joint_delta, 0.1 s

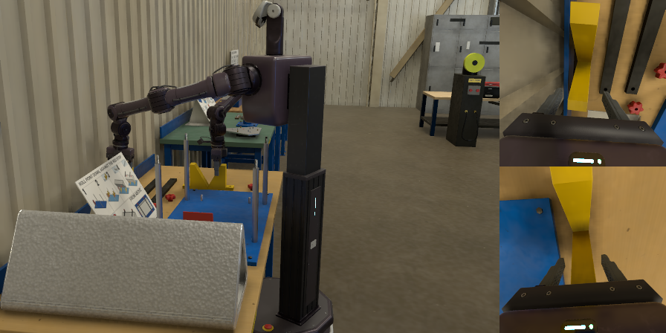R joints 86 14 -123 95 -56 -6 138, 405 -48 76, 0 -1 -100, 53 -85 0, 70. L joints 71 35 -83 41 -72 -10 34, 615 373 116, 7 4 -100, -86 -50 -8, 76. Torso joints 788. Base. Camera -1055 1644 715, 58 -77 -27, -80 -60 2

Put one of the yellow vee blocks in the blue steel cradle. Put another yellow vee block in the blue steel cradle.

R469489489466520487482500 L483472492447531511475500 B500500500
